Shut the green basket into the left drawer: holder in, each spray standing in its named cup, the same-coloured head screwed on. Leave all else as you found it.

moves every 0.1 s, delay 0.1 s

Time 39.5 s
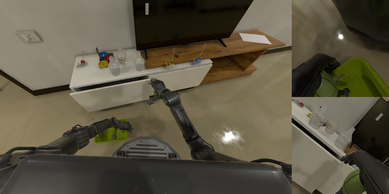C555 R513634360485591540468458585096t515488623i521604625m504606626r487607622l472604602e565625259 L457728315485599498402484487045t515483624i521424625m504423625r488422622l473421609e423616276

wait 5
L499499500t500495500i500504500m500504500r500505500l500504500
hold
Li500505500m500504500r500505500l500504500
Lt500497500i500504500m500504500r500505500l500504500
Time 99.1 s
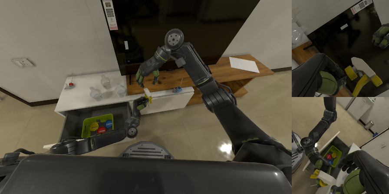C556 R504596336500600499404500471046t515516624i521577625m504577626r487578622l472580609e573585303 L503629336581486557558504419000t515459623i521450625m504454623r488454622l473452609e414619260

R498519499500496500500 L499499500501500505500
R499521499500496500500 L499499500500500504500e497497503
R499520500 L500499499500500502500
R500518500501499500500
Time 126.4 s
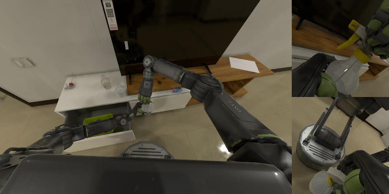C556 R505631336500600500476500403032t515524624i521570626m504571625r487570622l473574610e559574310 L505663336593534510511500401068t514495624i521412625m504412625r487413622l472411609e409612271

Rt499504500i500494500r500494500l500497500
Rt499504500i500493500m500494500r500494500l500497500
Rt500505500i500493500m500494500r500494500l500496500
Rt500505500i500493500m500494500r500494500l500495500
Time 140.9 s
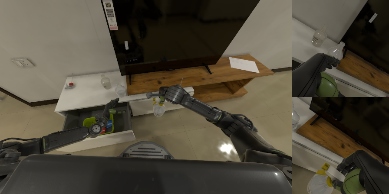C555 R527631335499600500502500600014t517529625i522558626m504557625r488557621l473554609e595602280 L456650335579535551554500416096t515511623i521396625m504396625r487395622l473399604e382594253

R506499499500505500500
R503499500t498522493r500498500
R501499500500501500500
hold
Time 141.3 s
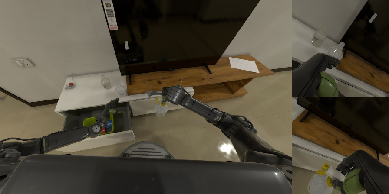C555 R530631335500600500512500599014t517529625i522558626m504557625r488557621l473554609e595603279 L456650335579535551554500416096t515511623i521396625m504396625r487395622l473399604e382594253

hold
Rr500497499 B500501500
B500506503
B499515507
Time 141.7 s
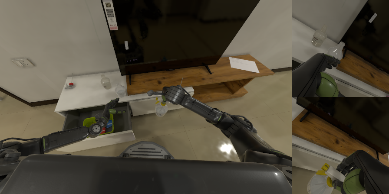C555 R529631335500600500512500599014t516528625i522558626m504557625r487557621l473554609e594603280 L456650335579535551554500416096t515511623i521396625m504396625r487395622l473399604e381594253

B498526511
B497535515
B496544520
B496551523
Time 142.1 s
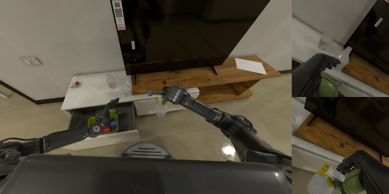C555 R528632337499600500512500599014t516528625i522558626m504557625r487557621l473554609e593603282 L455650337578535551555500416096t515511623i521396625m504396625r487395622l473399604e381595254

B496557525
L500499500 B495561527
B494564529
Rt498522492r501496499 B494566530
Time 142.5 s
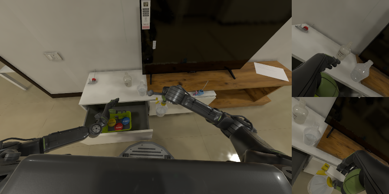C555 R519631340500600500510500599014t516528625i522558626m504557625r487557621l473554609e581603286 L445650338578535553556500417096t515511623i521396625m504396625r487395622l472399604e369595253

B494567530
B494565530
B494562528
B495558526
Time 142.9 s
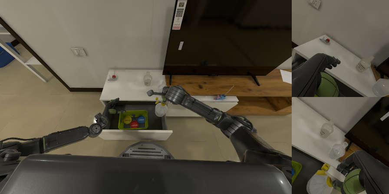C555 R523629337500600500512500599014t516528624i522557626m504557625r488557622l473554609e589600281 L450648337579535551554500416096t515511623i521396625m504396625r487395622l472398604e376592254

B496553524
B497545521
B497536516
B498528512
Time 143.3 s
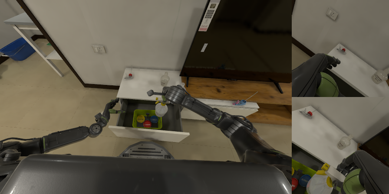C556 R529631334500600500512500599014t516528624i522557626m504557625r488557622l473554609e594603279 L455651334579534551554500416096t515511623i521396625m504396625r487395622l472398604e382595252

B499518508
B499508504
L501499500500499500500
hold
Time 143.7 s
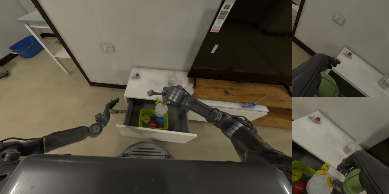C556 R534631336500600500512500599014t516528624i522557626m504557625r488557622l473554609e599602280 L460650336579534551554500416096t515511623i521396625m504396625r487395622l472398604e386594254

hold
Rt497522493i498486494r501495498
hold
hold
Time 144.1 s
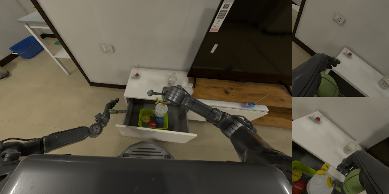C556 R533631336500600500512500599014t516528624i522557626m504557625r488556622l473554609e598603280 L459650336579534551555500416096t515511623i521396625m504396625r487395622l472398604e385594254

hold
R498500502
R494500504i498488495m500495498r500496498
R488500507
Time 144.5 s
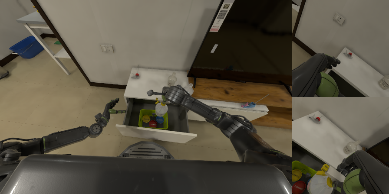C556 R532631337500600500512500599014t516527625i522557626m504557625r488556621l473554609e597603281 L460650336579534551555500416096t515511623i521396625m504396625r487395622l472398604e385594254

R483501510
R476502514
R471503518
R469505520
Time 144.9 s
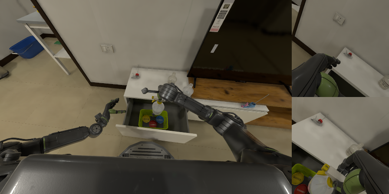C556 R523632342500600500512500599015t515528625i520557626m504557625r488556621l473554609e586604286 L460650336579534551555500416096t515511623i521396625m504396625r487395622l472398604e385594254

R469508519
R473513517
R478520513e479501506
R485528509
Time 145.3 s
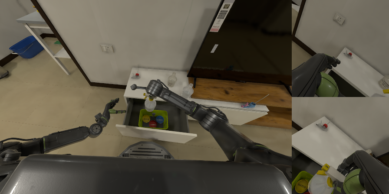C556 R512637349500600500512500599015t515528625i520557626m504557625r488556621l473554609e576604290 L460650336579534551555500416096t515511623i521396625m504396625r487395622l472398604e386594254

R490534506
R495540503
R499545501
R501546499e494510490
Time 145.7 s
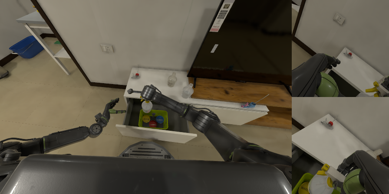C556 R507652352500600500512500599015t515528625i520557626m504557625r488556621l473554609e570607289 L460650336579534551555500416096t515511623i521396625m504396625r487395622l472398604e386594254

R501546499e493508492
R500543499
R500540499
R501537499
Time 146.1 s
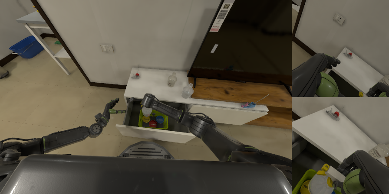C556 R507672352500600500512500599015t515528625i520557626m504557625r488556621l473554609e567611285 L460650336579534551555500416096t515511623i521396625m504396625r487395622l472398604e386594254

R501533500
R500528500
R500522500
R500517500
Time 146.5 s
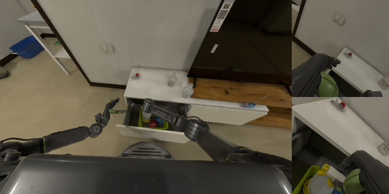C556 R507689352500600500512500599015t515528625i520557626m504557625r488556621l473554609e560614282 L460650336579534551555500416096t515511623i521396625m504396625r487395622l472398604e386594254

R501513500
R500508500
R500504500
R500501499
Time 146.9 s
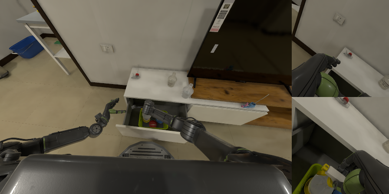C556 R507694352500600500512500599015t515528625i520557626m504557625r488556621l473554609e557614281 L460650336579534551555500416096t515511623i521396625m504396625r487395622l472398604e386594254

hold
R501499500
hold
hold
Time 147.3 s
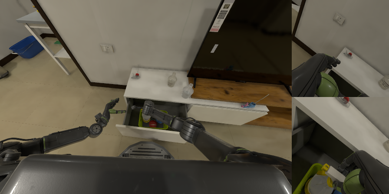C556 R507695352500600500512500599015t515528625i520557626m504557625r488556621l473554609e557614281 L460650336579534551555500416096t515511623i521396625m504396625r487395622l472398604e386594254

hold
hold
hold
hold
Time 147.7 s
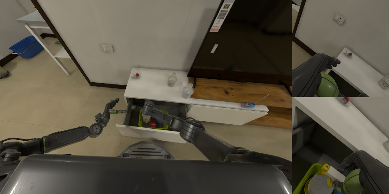C556 R507695352500600500512500599015t515528625i520557626m504557625r488556621l473554609e557614281 L460650336579534551555500416096t515511623i521396625m504396625r487395622l472398604e386594254

hold
hold
hold
hold
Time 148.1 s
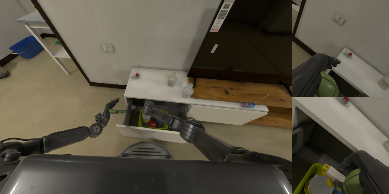C556 R507695352500600500512500599015t515528625i520557626m504557625r488556621l473554609e557614281 L460650336579534551555500416096t515511623i521396625m504396625r487395622l472398604e386594254

hold
hold
R500500500
R500501499
